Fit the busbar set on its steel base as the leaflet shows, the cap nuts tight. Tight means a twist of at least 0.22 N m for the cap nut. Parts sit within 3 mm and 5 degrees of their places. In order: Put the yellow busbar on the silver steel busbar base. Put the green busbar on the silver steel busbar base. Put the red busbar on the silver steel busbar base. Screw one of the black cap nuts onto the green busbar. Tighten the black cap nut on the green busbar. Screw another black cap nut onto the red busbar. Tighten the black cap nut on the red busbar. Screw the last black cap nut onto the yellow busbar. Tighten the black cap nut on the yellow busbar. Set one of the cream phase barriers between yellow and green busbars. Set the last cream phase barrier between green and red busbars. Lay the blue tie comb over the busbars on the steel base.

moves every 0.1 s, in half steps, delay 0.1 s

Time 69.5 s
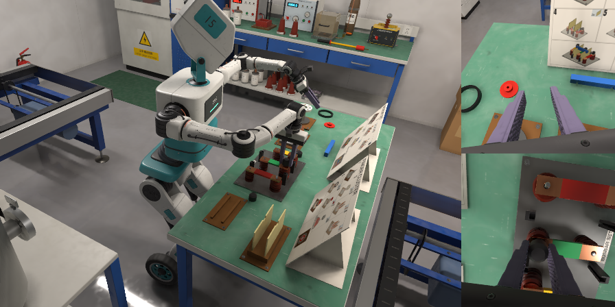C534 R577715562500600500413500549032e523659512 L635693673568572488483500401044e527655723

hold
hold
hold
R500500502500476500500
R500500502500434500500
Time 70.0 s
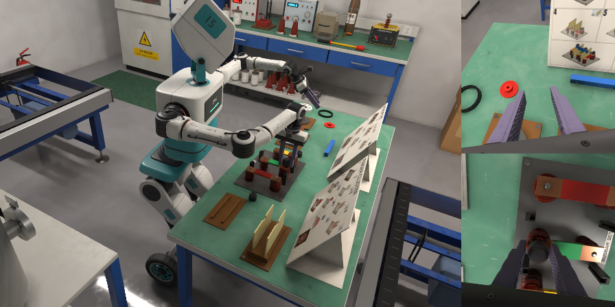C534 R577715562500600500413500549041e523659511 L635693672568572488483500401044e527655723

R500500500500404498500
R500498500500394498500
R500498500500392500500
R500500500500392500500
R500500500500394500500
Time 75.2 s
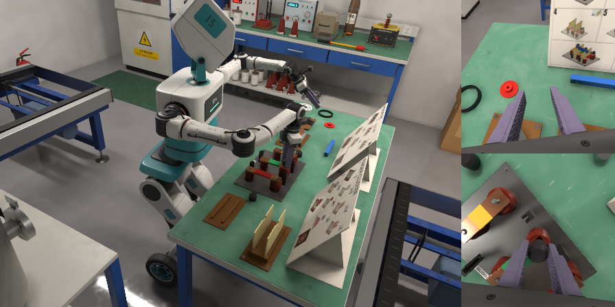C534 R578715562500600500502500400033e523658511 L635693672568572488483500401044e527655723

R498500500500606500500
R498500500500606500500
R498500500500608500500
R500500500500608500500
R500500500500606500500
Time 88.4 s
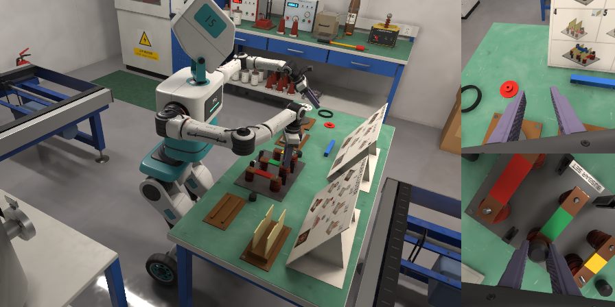C534 R577715562500600500500500600032e523656511 L635693672568572488483500401044e527655723

R500500500500602500500
R500500498500606500500
R500500498500608502500
R500500498500608502500e502508502
R500500498500608500500
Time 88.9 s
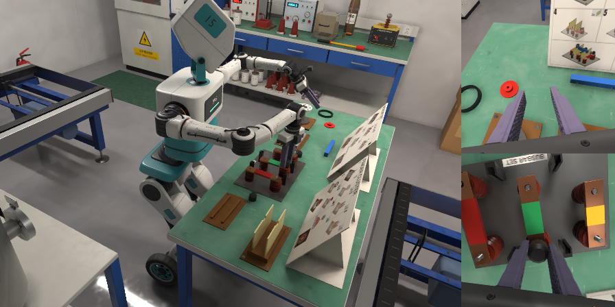C534 R577715562500600500579500561032e523656511 L635693673568572488483500401044e527655723

R500500498500606500500
R500500498500606500500
R500500498500608500500
R500500498500608500500
R500500498500606500500
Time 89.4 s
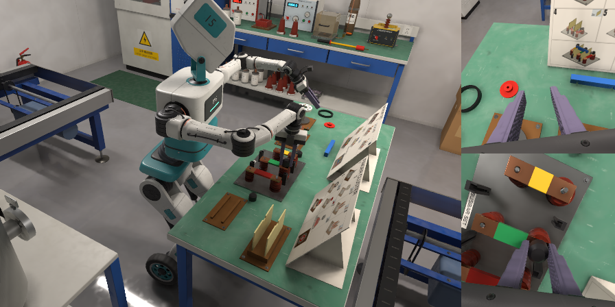C534 R577715562500600500594500466032e523657511 L635693673568572488483500401044e527655723

R498500498500606500500
R498500498500608500500
R498500500500608500500
R498500500500606500500
R498500500500606500500
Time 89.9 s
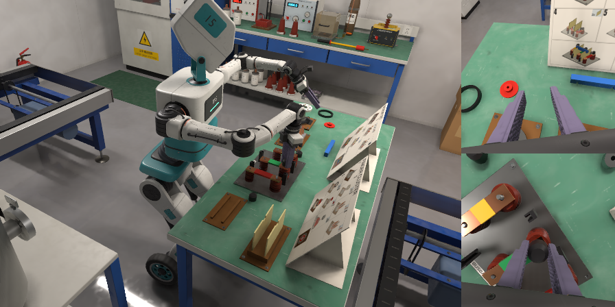C534 R578716562500600500512500401032e523657511 L635693673568572488483500401044e527655723

R498500500500608500500
R498500500500608500500
R498500500500606500500
R498500500500606500500
R500500500500606500500
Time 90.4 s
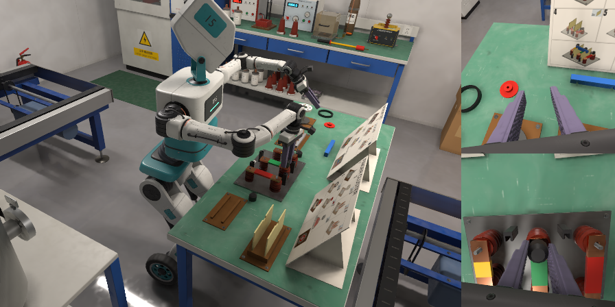C534 R577716562500600499422500437032e523658511 L635693673568572488483500401044e527655723

R500500500500608500500e500514502
R500500500500608500500
R500500500500606500500
R500500500500598500500
R500500500500562500500
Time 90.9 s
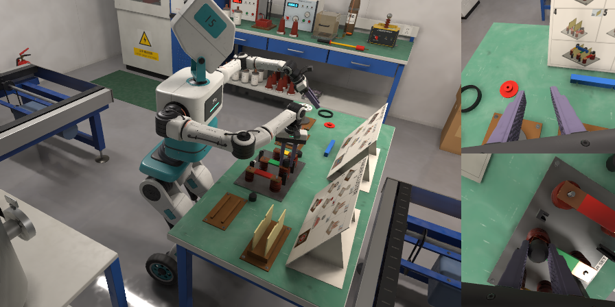C534 R577716562500600500405500531032e523660512 L635693672568572488483500401044e527655723

R500500500500524500500
hold
hold
R500500500500498500510
R500500500500498500509
hold
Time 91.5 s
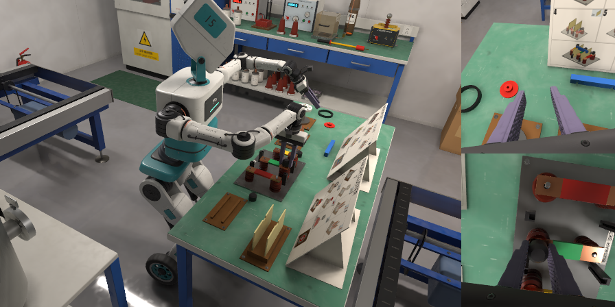C534 R577716562499600500412500548032e523660512 L635693672568572488483500401044e527655723

hold
R500500500500494500500
R500500500500456500500
R500500500500416500500
R500500500500396500500
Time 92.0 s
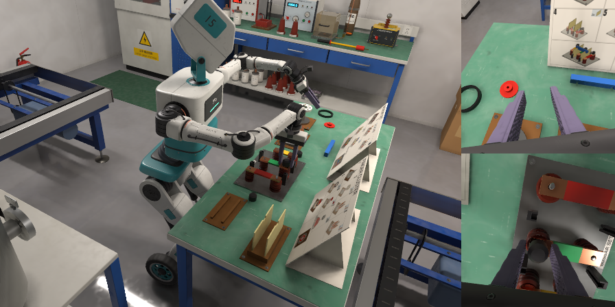C534 R577716562500600500404500527042e523660512 L635693672568572488483500401044e527655723

R500500500500392500500
R500498500500394500500
R500498500500394500500
R500500500500392500500
R500500500500392500500
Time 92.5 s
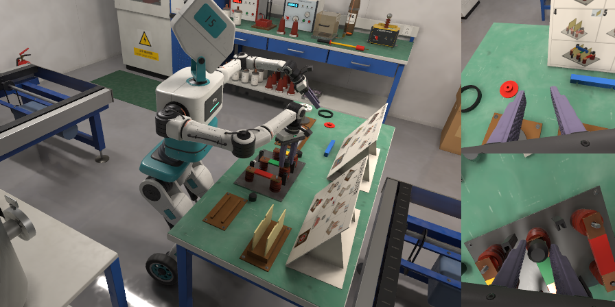C534 R577715562500600499426500433041e523658511 L635693672568572488483500401044e527655723

R500500500502394500500
R500500500502394500500
R500500500500394500500
R500500500500394498500
R500500500500392500500
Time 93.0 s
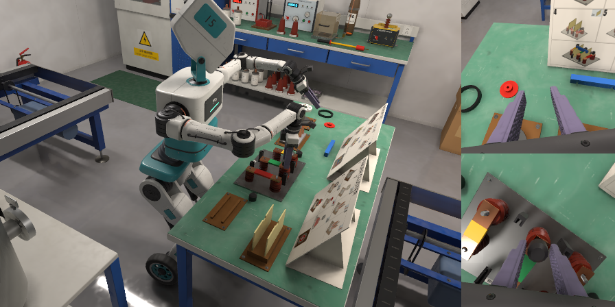C534 R577715562500600500506500400041e523658511 L635693672568572488483500401044e527655723

R500500500500392500500
R500500500500394500500
R500500500500394500500
R500500500500394500500
R500500500500392500500
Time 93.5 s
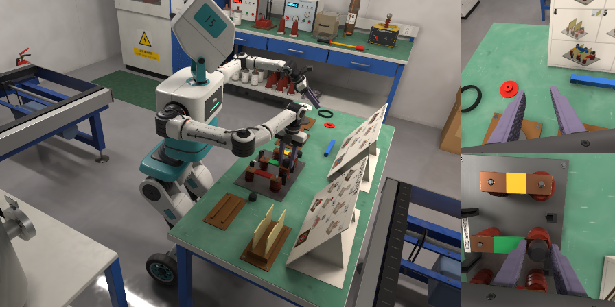C534 R577716562500600500592500461041e523657511 L635693672568572488483500401044e527655723

R500500500500392500500
R500500500500394500500
R500500500500394500500
R500500500500394500500
R500500500500394500500
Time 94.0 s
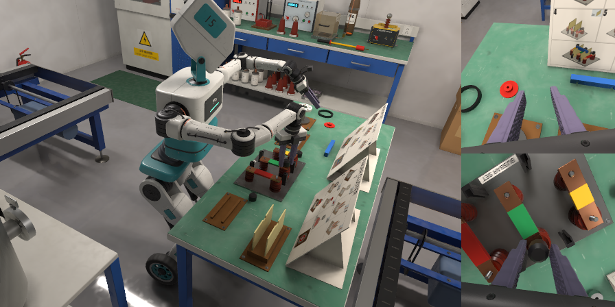C534 R577715562500600500582500557041e523656511 L635693672568572488483500401044e527655723

R500500500500392500500
R500500500500392500500
R500500500498400500500
R500500500498438500500
hold
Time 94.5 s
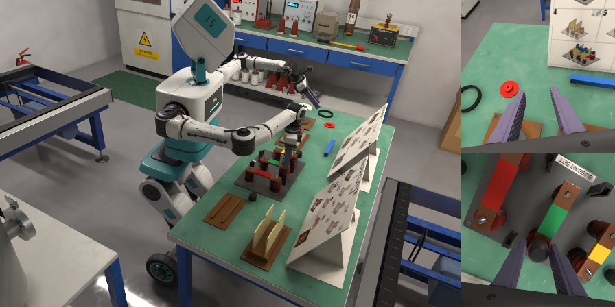C534 R577716562500600500501500600041e523656511 L635693672568572488483500401044e527655723

hold
R500500500500500500460
hold
hold
hold
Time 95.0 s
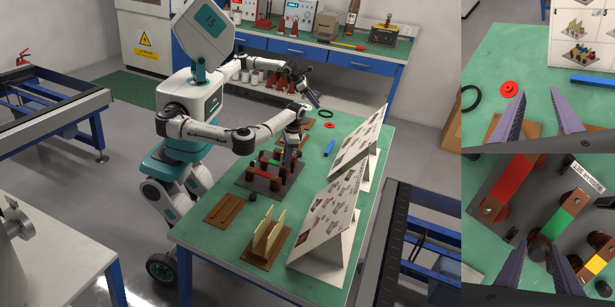C534 R577716562500600500497500600033e523656511 L635693672568572488483500401044e527655723

R500500500500508500500
R500500500500546500500
R500500500500586500500
R500500500500604500500
R500500498500608500500
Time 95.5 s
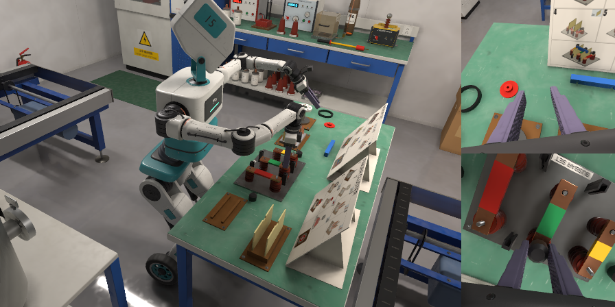C534 R577716562500600500540500592033e523656511 L635693672568572488483500401044e527655723

R500500498500608500500
R500500498500608500500
R500500498500610500500
R500500498500610500500
R500500498500608500500
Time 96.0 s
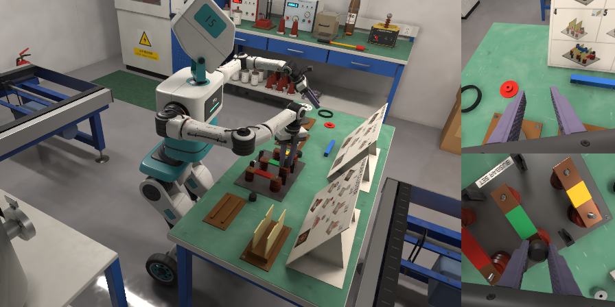C534 R577716562500600500597500524033e523656511 L635693673568572488483500401044e527655723

R500500498500608500500e499508496
R500500498500608500500
R500500498500608500500
R498500498500610500500
R498500498500610500500
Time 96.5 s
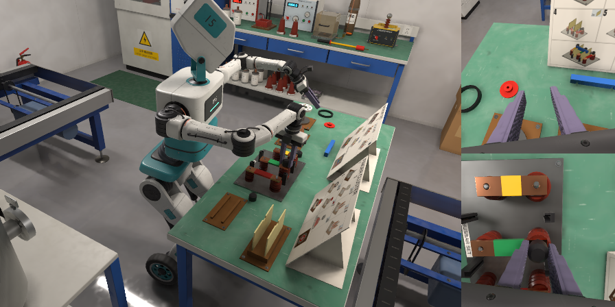C534 R578716562500600500572500430033e523657511 L635693672568572488483500401044e527655723

R498500498500608500500
R498500500500608500500
R498500500500608500500
R498500500500608500500
R498500500500608500500
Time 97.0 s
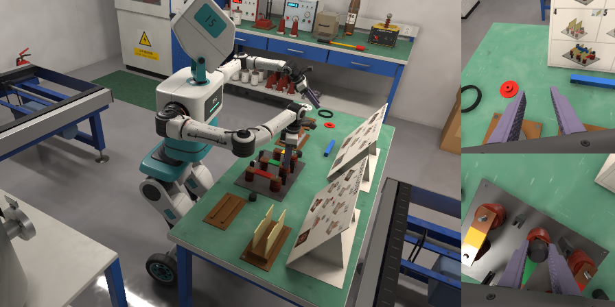C534 R578716562500600500468500405033e523658511 L635693672568572488483500401044e527655723

R498500500500608500500
R498500500500608500500e503510505
R498500500500602500500
R500500500500566500500
hold
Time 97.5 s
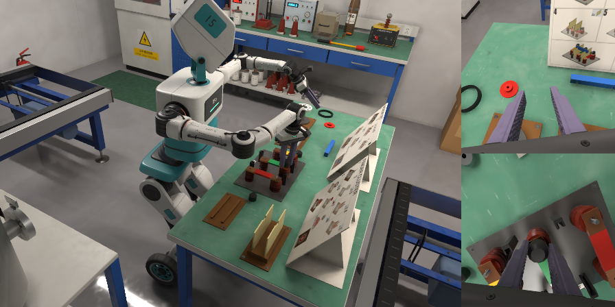C534 R577716562500600500405500470033e523659511 L635693673568572488483500401044e527655723

hold
hold
R500500498500504500510
hold
hold
hold
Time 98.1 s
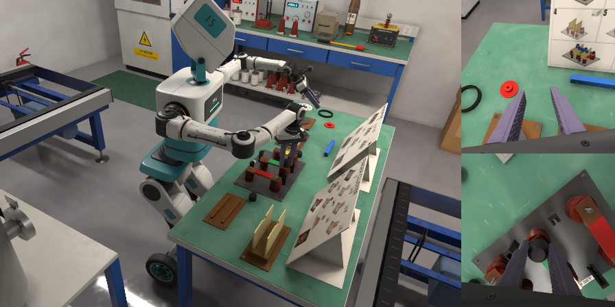C534 R577716562500600500403500475032e523659511 L635693673568572488483500401044e527655723

hold
hold
R500498502
R500482502
R498462500500498500507
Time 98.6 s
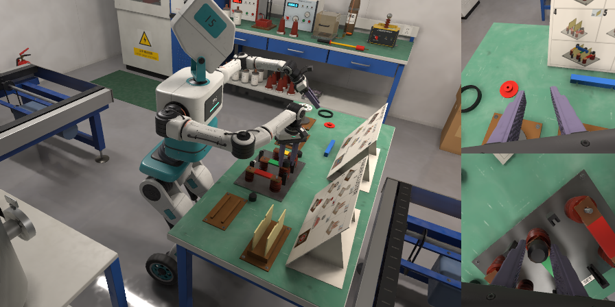C534 R577714562500600500403500476042e523659511 L635693672568572488483500401044e527655723

R495452495498488500500
R490452488500474500500
R471466470500454500500e481466460
R452484449500438500500e466476433
R446496441500432500500
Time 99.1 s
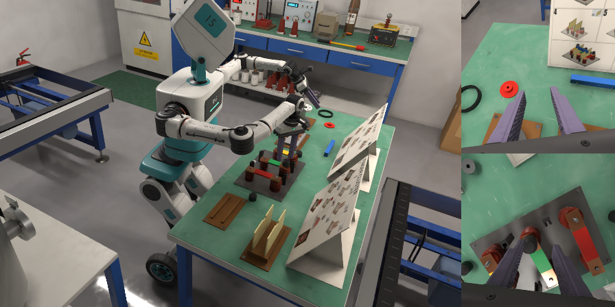C534 R571704556501600500416501446049e519651503 L635693672568572488483500401044e527655723

R445500443500434502500
R447502448500436502500
R449504448500438502500e454488443
R447510444500434502500e448488442
R444516439500428502500
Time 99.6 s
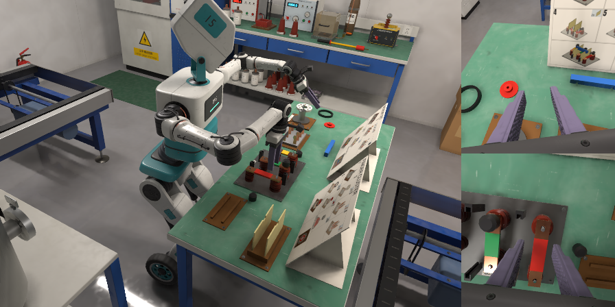C534 R557705541501600500463500407049e506651486 L635693672568572488483500401044e527655723

R444528441500424502500
R447536444500424502500
R451548448500426502500
R456556453500428502500
R464550463500442500500
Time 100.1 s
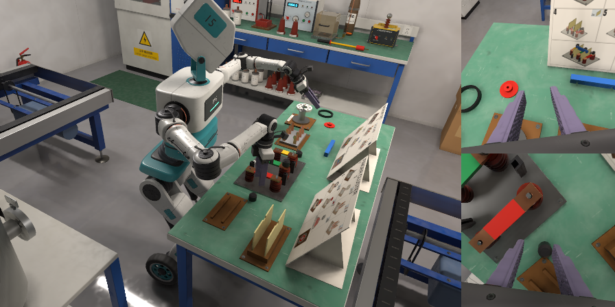C534 R544715527500600500525500403049e493656475 L635693672568572488483500401044e527655723

R474536475500458500500
R488518488500478500500
R497506495
hold
hold
R500514500498500502500
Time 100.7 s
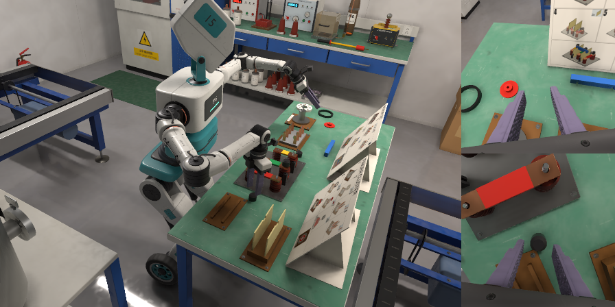C534 R539721522501600501550500413049e485660470 L635693673568572488483500401044e527655723

R500530498
R500542498
R500544498
R500538500
R500528500
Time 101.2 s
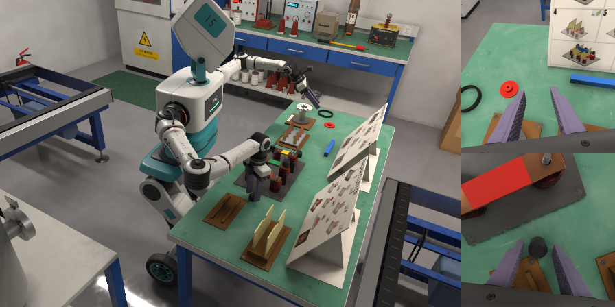C534 R539731522500600500550500413049e485665471 L635693672568572488483500401044e527655723

R500516500
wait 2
R500498500500500500460
R500498500500500500460
R500500500500500500460
hold
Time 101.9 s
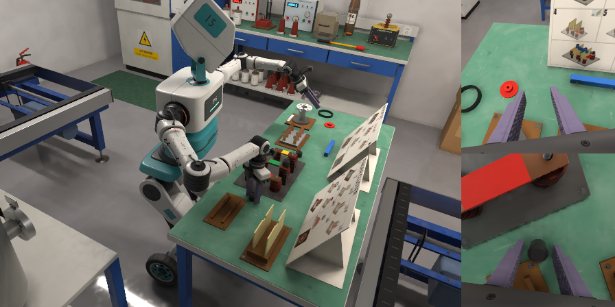C534 R539733522500600500550500413049e485665471 L635693672568572488483500401044e527655723

R500500500500500500467
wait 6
R504482503500494500500
R509460506500482500500
R520436514500458500500
R531420522500438502500e541458520
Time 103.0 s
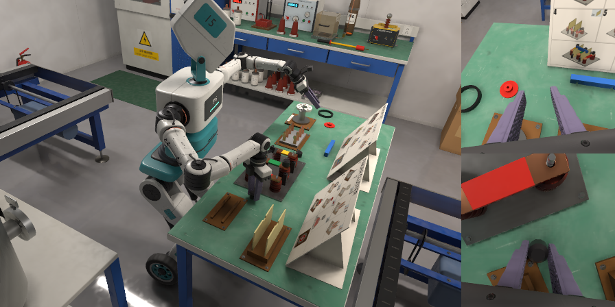C534 R541727523500600500558500419033e487662472 L635693672568572488483500401044e527655723

R538414525500428502500
R542420528500428500500
R543444530500436500500
R547470533500444500500
R558488539500442500500
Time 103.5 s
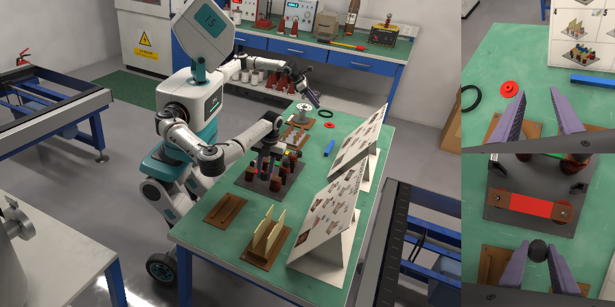C534 R552708530499600499595500469033e500654480 L635693672568572488483500401044e527655723

R565498542500442498500
R554506536500454498500
R536512525500470498500
R516508511498484498500
hold
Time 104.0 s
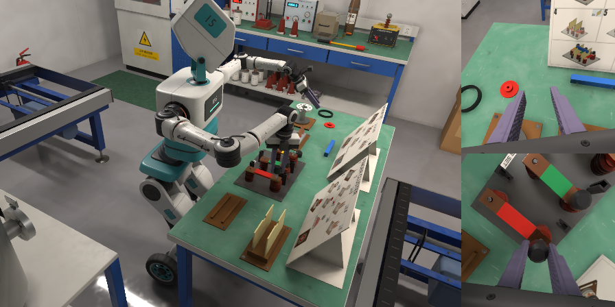C534 R564709539499600500600501508033e510654489 L635693673568572488483500401044e527655723

R500500500500500498500
hold
R500502500
R500506500502500500500
R500510500
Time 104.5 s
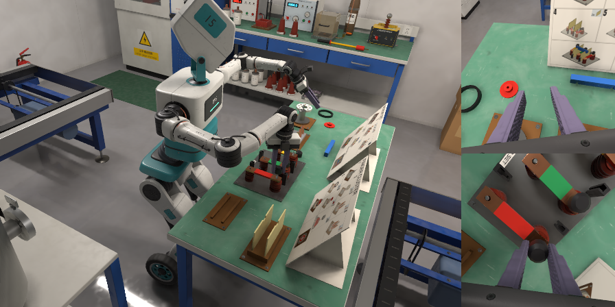C534 R565709539501600499599500510033e510654489 L635693672568572488483500401044e527655723

R500516500502500502500
R500520500
R500522500500500500500
R500520500
R500514500
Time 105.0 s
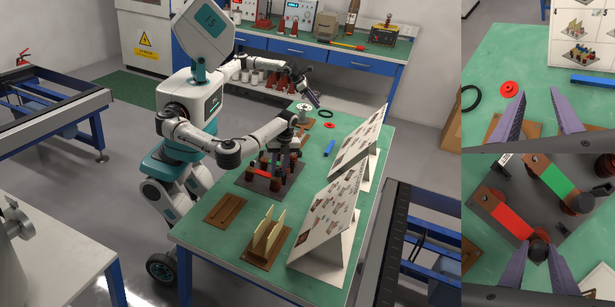C534 R565714539500600500599500510033e510657489 L635693673568572488483500401044e527655723

hold
hold
R502506500500542500500
R502506500500584500500
R502506500500600500500
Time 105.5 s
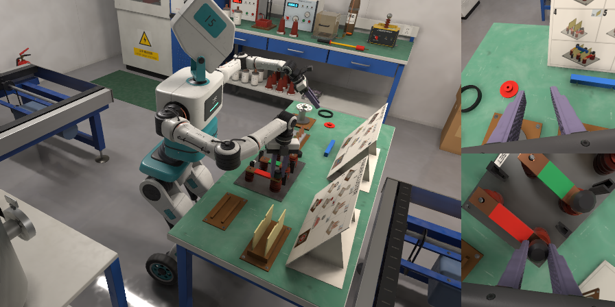C534 R565714539500600500600500498033e510657489 L635693673568572488483500401044e527655723

R500506500500602500500
R500506500500602500500
R500506500500600500500
R500506500500600500500
R500506500500602500500e500498498
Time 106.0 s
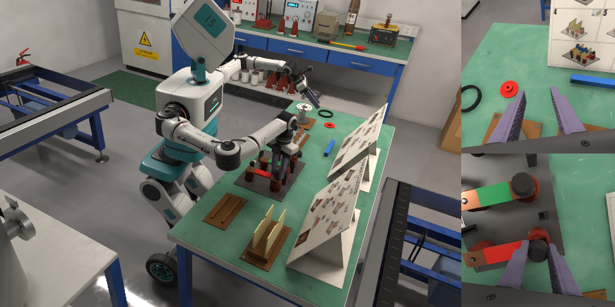C534 R565715539500600500550500414033e510657489 L635693673568572488483500401044e527655723

R500506500500602500500
R500506500500602500500
R500506500500602500500
R500506500500602500500
R500506500500602500500
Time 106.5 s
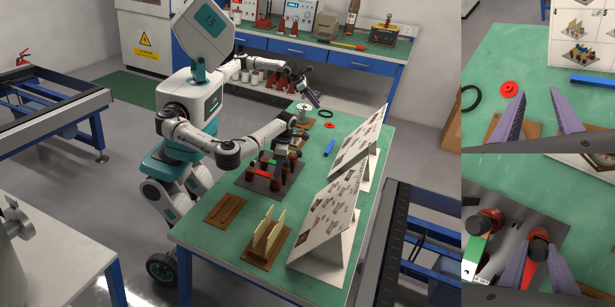C534 R565715539500600500459500409033e510657489 L635693672568572488483500401044e527655723

R500506500500602500500
R500506500500602500500
R500506500500600500500
R502506500500600500500
R502506500500602500500
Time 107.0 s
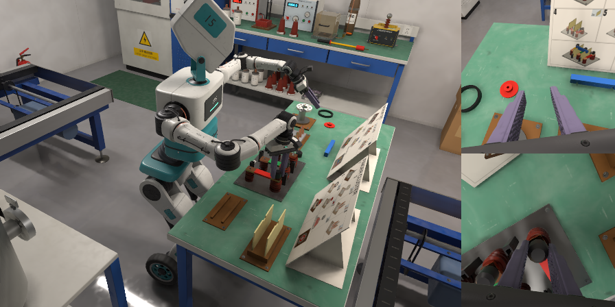C534 R565715539500600500402500479033e510657489 L635693673568572488483500401044e527655723

R502504500500602500500e502498500
R502504500500594500500
R502504500500560500500
hold
R502504500500506500500
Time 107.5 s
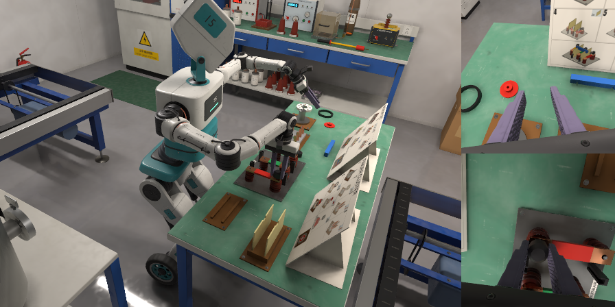C534 R565715539500600500413500548033e510657489 L635693673568572488483500401044e527655723

R502504500500502500500
hold
R502504500500500500510
R502504500500500500508
hold
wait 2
